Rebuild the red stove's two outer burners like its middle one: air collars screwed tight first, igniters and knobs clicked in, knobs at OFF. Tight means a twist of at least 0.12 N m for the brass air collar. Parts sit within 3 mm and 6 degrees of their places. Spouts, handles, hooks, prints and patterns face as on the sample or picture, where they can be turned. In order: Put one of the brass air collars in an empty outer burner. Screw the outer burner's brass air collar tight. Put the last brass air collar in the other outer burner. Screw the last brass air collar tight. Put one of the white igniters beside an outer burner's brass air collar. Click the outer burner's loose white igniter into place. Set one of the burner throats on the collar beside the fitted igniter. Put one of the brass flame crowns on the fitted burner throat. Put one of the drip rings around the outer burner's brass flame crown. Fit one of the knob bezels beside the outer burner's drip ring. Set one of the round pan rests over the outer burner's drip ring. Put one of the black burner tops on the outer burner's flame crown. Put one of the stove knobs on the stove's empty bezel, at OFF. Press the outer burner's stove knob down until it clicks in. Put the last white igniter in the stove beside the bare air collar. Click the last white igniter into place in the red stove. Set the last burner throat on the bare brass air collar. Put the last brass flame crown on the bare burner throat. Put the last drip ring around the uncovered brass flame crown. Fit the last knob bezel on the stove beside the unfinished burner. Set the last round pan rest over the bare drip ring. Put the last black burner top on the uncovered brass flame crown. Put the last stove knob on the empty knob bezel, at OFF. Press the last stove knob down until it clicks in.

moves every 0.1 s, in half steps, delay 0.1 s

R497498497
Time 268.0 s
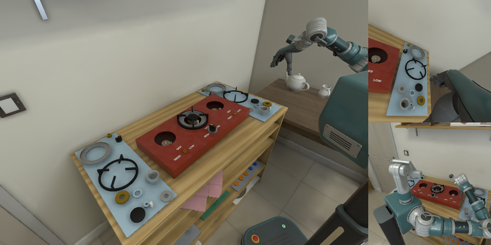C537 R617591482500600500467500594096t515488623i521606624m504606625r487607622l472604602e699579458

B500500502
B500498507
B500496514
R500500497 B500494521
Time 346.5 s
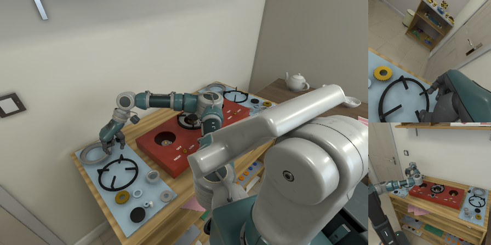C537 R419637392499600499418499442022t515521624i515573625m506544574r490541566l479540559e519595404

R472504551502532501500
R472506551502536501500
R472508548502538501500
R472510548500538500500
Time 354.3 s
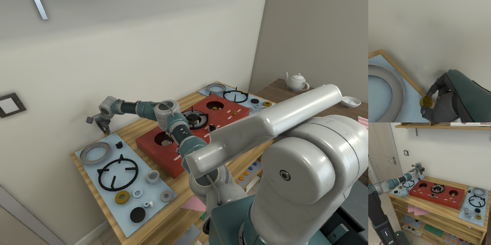C537 R384655445499600501417499556010t515529624i515564625m506544567r490540559l479541553e479600397

R506458430500466500500
R506462427499464502500
R506466427497464501500m500501498r499501499l500500499
R506470427498466499500
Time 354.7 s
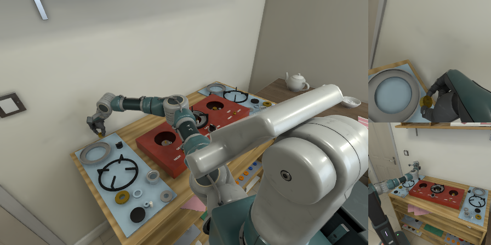C537 R384647430498600501405498532010t515529624i515564625m506544564r490541557l478542552e487596400

R504472426498466499500
R505474424500464500500r500501499e505504503
R505474424500464500500e502504504
R507476425498466499500e499504502
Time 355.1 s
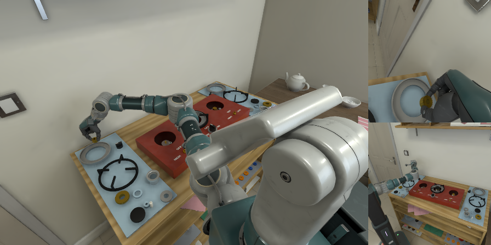C537 R385642414499600501400499506010t515529624i515564625m506545563r490542556l478541551e491595401

R508480423498466499500
R507484425498466499500
R505486429499470502500
R505492440499480502500
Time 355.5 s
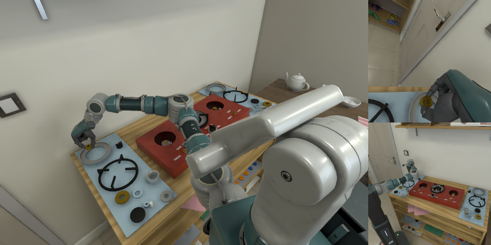C537 R386638398499600500402499480010t515529624i515564625m506545563r490543556l478541551e491595401

R505498456498490499500
R503500474498496499500
hold
hold
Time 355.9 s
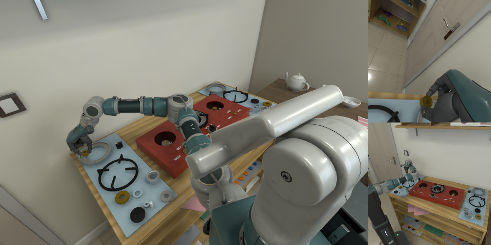C537 R386638390499600500404499473010t515529624i515564625m506545563r490543556l478541551e490595401

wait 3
R503498499
hold
hold
B500500499
B500499491
B502498475
